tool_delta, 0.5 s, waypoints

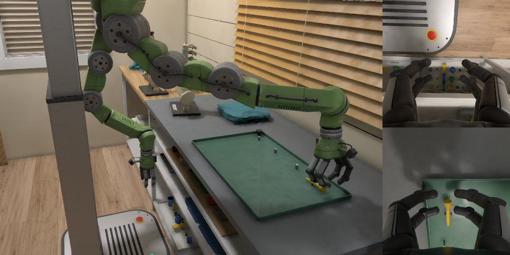R 427 528 831, 10 99 -14, -93 4 -37, 28, tips 18 -22 131, 18 22 131, -18 22 131, -18 -22 131. L -207 887 1403, 0 100 0, -35 0 94, 59, tips 18 38 146, 18 -38 147, -18 -38 147, -18 38 147. Base. Camera 1320, 1 39 92, 100 -2 0

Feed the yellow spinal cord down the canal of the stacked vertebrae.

R497502528500500500496t500504500i500497500m500497500r500503500 L500500500500500500501t500500500i500500500m500500500r500500500 B500501500
